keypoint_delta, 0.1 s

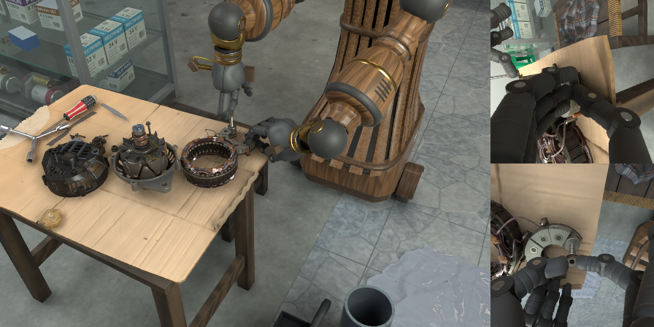R -49 680 911, -1 100 0, 25 0 97, 6, tips 0 -13 129, 23 85 142, 0 11 131, -23 92 138. L 18 717 853, -55 54 64, 35 84 -42, 0, tips 0 7 144, 23 -4 145, 0 -7 147, -23 -8 147. Camera 1242, -1 68 74, 100 2 0

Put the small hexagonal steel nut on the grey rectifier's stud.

R500498500501501506498501493t500503498i500500500m500494497r500500500 L500502501500500501500500501t500497498i500500500m500503499r500505499
